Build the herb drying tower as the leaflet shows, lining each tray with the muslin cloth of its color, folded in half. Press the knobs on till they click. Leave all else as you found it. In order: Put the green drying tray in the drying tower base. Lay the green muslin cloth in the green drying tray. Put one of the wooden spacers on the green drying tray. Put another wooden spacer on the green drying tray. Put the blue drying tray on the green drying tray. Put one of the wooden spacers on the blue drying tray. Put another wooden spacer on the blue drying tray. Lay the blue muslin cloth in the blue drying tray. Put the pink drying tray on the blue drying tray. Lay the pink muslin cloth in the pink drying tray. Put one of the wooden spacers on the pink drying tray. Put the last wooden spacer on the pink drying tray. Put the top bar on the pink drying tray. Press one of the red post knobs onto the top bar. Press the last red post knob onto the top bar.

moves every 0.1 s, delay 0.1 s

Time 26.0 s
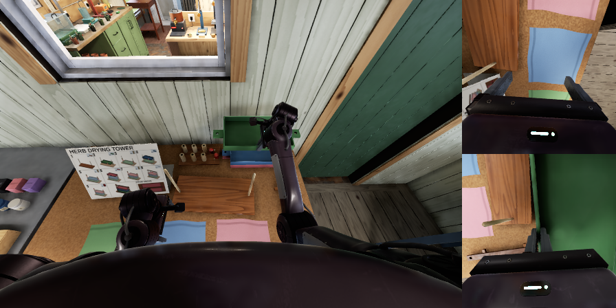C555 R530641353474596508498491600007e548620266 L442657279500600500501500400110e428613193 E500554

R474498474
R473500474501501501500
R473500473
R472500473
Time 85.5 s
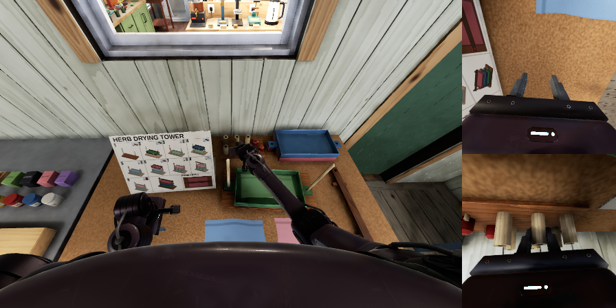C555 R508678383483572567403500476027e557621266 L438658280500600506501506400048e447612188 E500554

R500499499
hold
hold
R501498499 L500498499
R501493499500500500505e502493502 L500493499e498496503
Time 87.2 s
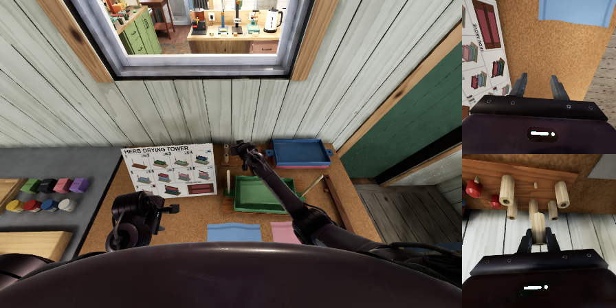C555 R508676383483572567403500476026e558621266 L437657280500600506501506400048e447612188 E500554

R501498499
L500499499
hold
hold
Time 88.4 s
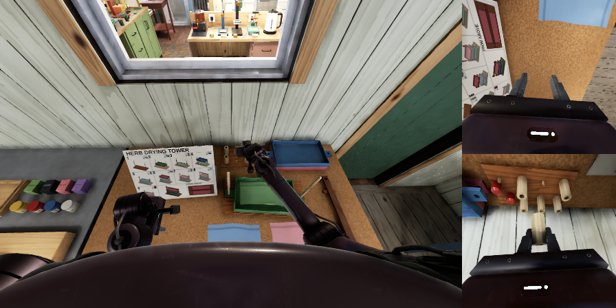C555 R517667374487572568402500481026e566624257 L437658280500600506501506400048e447612188 E500554

R522472479500504500500
R522473479500505500500
R525476479500506500500
R528480479500506500500
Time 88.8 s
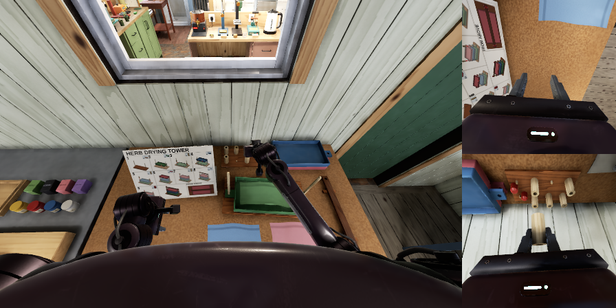C555 R525656367490572569401500486026e573625248 L437658281500600506501506400048e447612188 E500554

R531484478500507500500
R533487478500507500500
R534487478500507500500
R533487478500508500500
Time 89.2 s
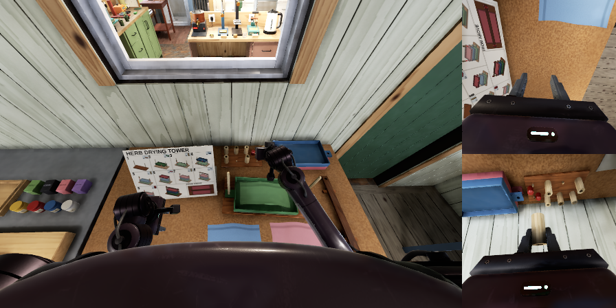C555 R540647356498572569400500497026e579624238 L437658281500600506501506400048e447612188 E500554

R533488479500508500500
R533488479500508499500
R533487478500508499500
R533487478500508500500
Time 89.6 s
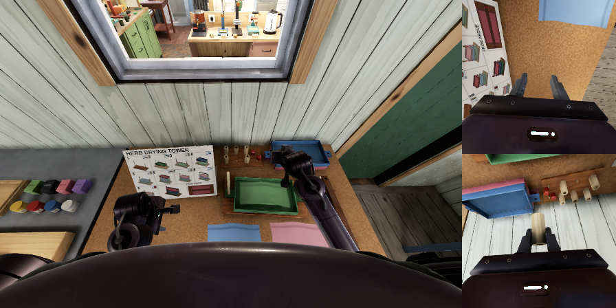C555 R555642347506572569400500509026e583623227 L437658281500600506501506400048e447612188 E500554

R533488478500507500500
R533488478500507500500
R532487478500508500500
R533488478501508500500
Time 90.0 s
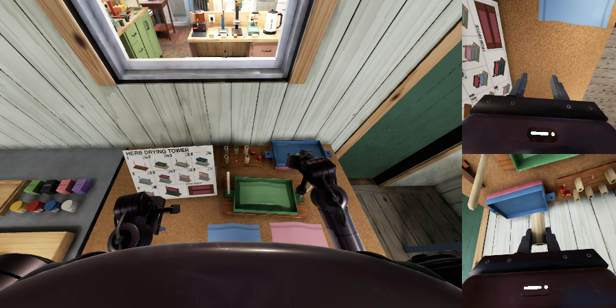C555 R569636338513572568402500520026e579622215 L437658281500600506501506400048e447612188 E500554

R534494478500508499500
R533500479500508499500e481497483
R530503482500507500500e481497487
R525505485500506500500e481498491
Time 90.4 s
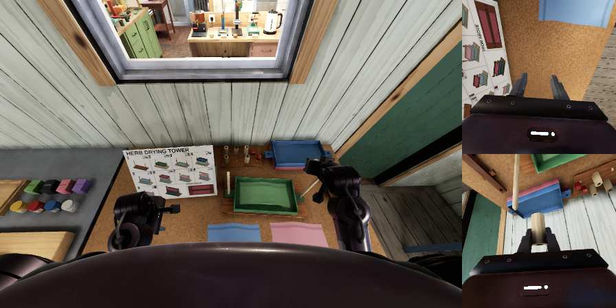C555 R584634328522572566405500532026e568621206 L437658281500600506501506400048e447613189 E500554

R518504488500505500500e487499494
R512502492500503500500e493499496
R506501496e497499498
R501501498500501500500e499500499
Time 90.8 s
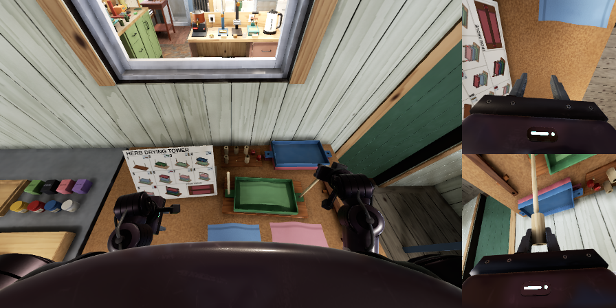C555 R593636324526572564408500538026e561621203 L437658281500600506501506400048e447613189 E500554

Re501500499
hold
hold
hold
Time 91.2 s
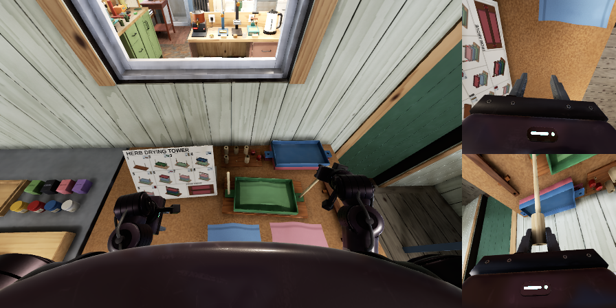C555 R593636323527572564408500539026e561621203 L437658281500600506501506400048e447613188 E500554

R499501499500500499500
R499502499
R499504499
R499505499
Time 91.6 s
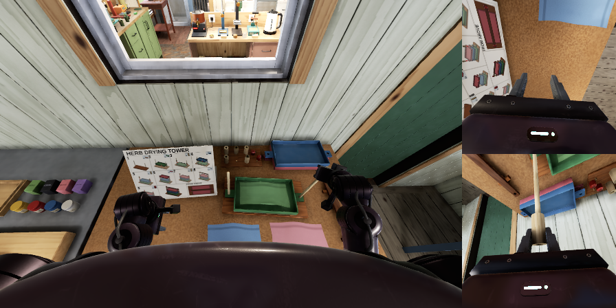C555 R593637323528572564408500539026e565620202 L437658281500600506501506400048e447613189 E500554

R499506499
R500506499
R500506499
R500506499
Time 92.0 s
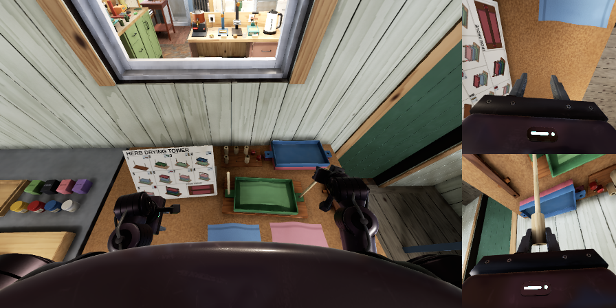C555 R593640323527572564408500539026e566619201 L437658281500600506501506400048e447613189 E500554

R500505499
R499503499
hold
R500500499
